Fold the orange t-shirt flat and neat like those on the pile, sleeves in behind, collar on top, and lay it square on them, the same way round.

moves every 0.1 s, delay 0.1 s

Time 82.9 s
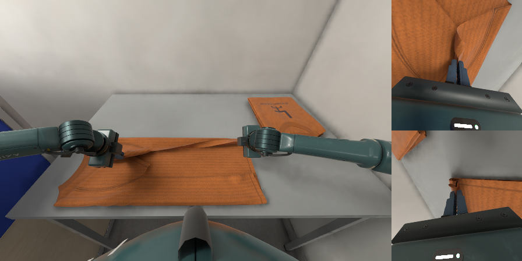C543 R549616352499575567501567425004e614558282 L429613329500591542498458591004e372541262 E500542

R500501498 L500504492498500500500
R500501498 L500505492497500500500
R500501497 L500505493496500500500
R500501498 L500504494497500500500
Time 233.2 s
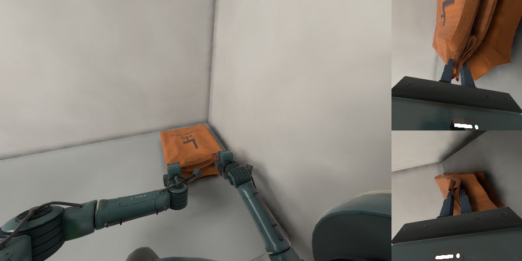C537 R526632370481545587515589457015e562623254 L475632353481545587515589457015e421587273 E482536

R500500500500500500508 L500500500500500500508
hold
hold
hold
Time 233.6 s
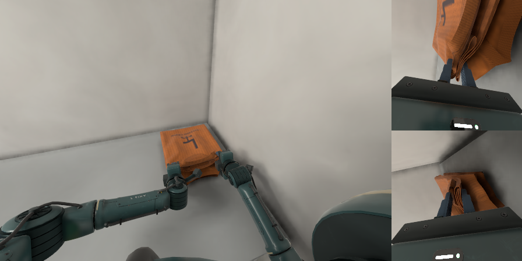C537 R526632370481545587515589457023e562623254 L475632353481545587515589457023e421587273 E482536

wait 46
R500500500500500500507 L500500500500500500507
hold
hold
hold
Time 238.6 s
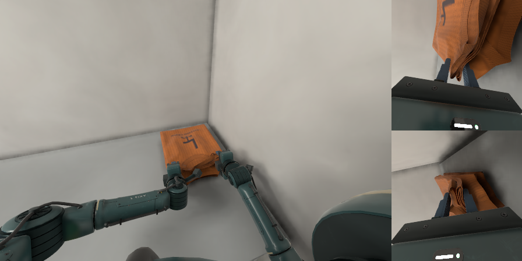C537 R526632370481545587515589457030e562623254 L475632353481545587515589457030e421587273 E482536

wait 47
R501500497 L501500497
R502499494 L502499495
R503499492499500500500 L503499492499500500500
R503499491 L503499490
R504498490499500500500 L503498490499500499500
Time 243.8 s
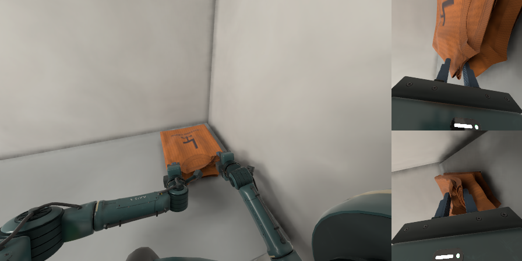C537 R527632368481545587515589457030e563623252 L476632351481546587515589457030e421587273 E482536

R504497489498500499500 L504498489498500499500
R504497488498500499500e507499493 L504497488498500499500
R504497488498500499500e507499493 L503497488498500499500
R504496488497500499500e505499494 L504496488498500499500
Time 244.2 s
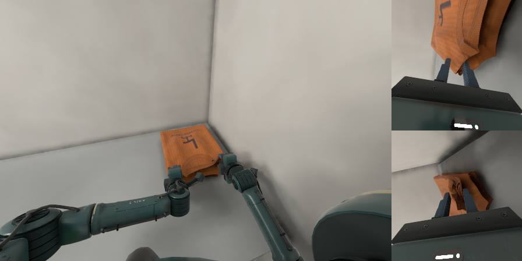C537 R529630363482548586516588454030e566622248 L478630345482548586516588454030e419588272 E482536

R504495489497500499500e504499495 L504495489497500499500
R503494490497500499500e504499497 L504494489496500499500
R503493490496500499500e504499498 L503493490496500499500
R503493491496500499500e503500499 L503493491497500499500
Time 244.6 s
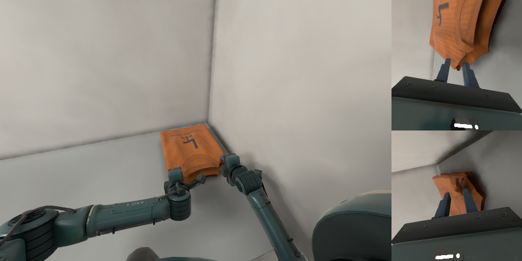C537 R530628358482552583517585450030e568622246 L480628340483553583517585450030e418587272 E482536

R503494492497500499500e503500500 L503493493497500499500
R502495494497500499500 L503494494497500499500
R502495495 L501496495
R501497497499500500500 L500498498499500500500
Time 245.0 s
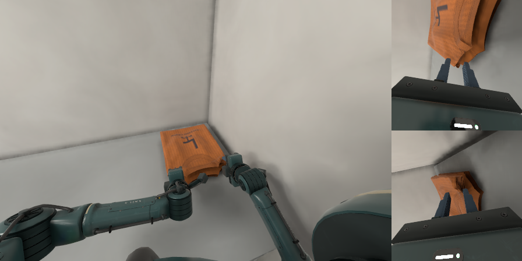C537 R531625355483556581518582446030e569622246 L481625337484556581518582446030e418586272 E482536

L500499500
hold
hold
R499497501499501499497 L499498496500501499505
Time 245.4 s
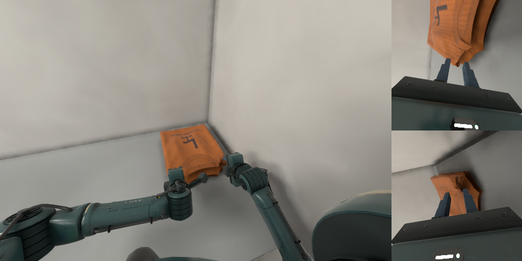C537 R532625354483557581518582446030e569622246 L481625337484557581518582446030e418586272 E482536

R499495501498501498500 L499496492500501498512
R499493501497501498497 L497494489499502498500
R499491501497502497494 L497493487499503498510e487495497
R498490502496502497500 L495491486500503497500e484494496
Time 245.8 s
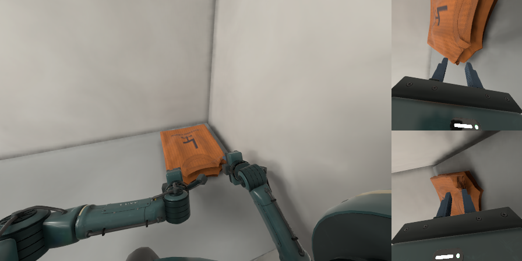C537 R531623354486560579520580443022e566622250 L480623333487558581519581445046e413585271 E482536

R497490504495502497495 L494490484500504497512
R497492506495502496500 L493489483499504497500
R497493506495503496496 L493488482499505496515
R496496507495503496500 L492488482499505496500
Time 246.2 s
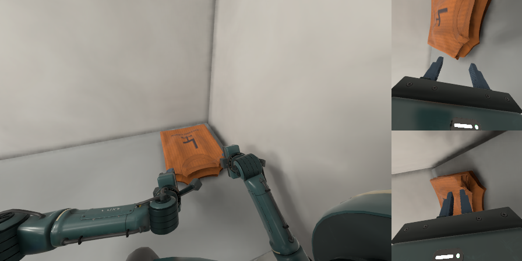C537 R530619356492566575522575437013e562622259 L477618326495559581520580443067e405583267 E482536

R495498509494502496497 L491488483499505495515
R495499511494501496500 L490487485499506494500
R495500513495501497500 L489487486499507494514
R494501514495501497500 L489487486500507494500
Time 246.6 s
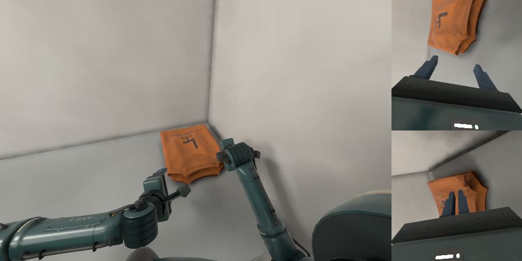C537 R529618360498571570524568431008e558621266 L474613319505560580521578441086e397581262 E482536

R493502515495501497491 L490488487500506495511
R493502515495501497500e493492521 L491489489499505495500
R494501514496501498500 L492490491499505495505
R496501511497501498500 L493492492500504496500
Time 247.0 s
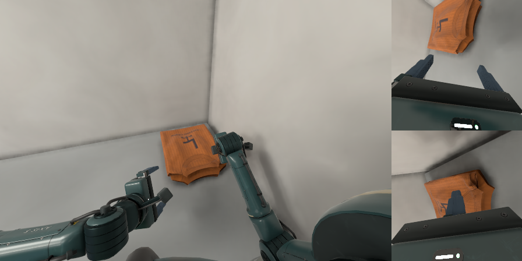C537 R525619367503577564526561425000e553617278 L469608313519559578522575438109e385575252 E482536

R496502509498500499500 L494494494500503498500
R498501505
R500500502500500500500
hold
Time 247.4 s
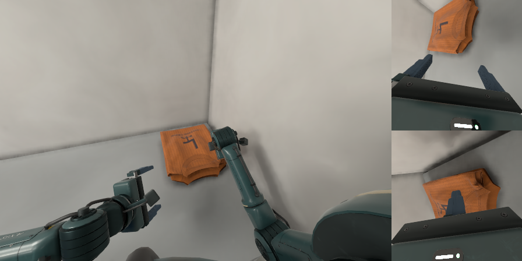C537 R524619370504578562526559424000e551616280 L467606311523559577521575437110e382574249 E482536

hold
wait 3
L499501500
hold
hold
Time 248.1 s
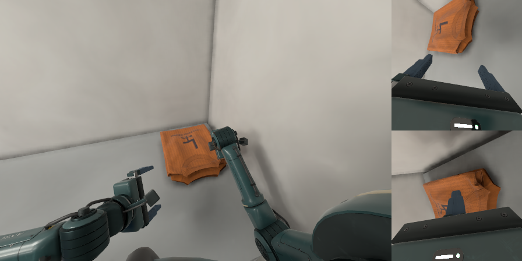C537 R524619370504578562526559424000e551616280 L467606311523559577521575437110e382574248 E482536

hold
R499503502
R498507504
R498509505
R498510505
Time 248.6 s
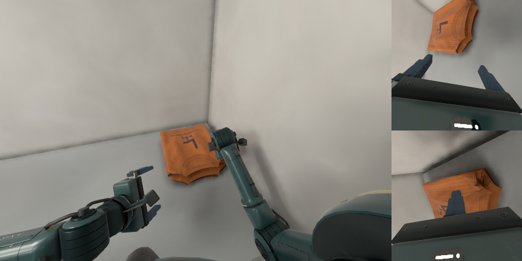C537 R524622372504578562526559424000e551616280 L467606311523559577521575437110e382574248 E482536

R499511505
R499512504
R499513503
R499513502
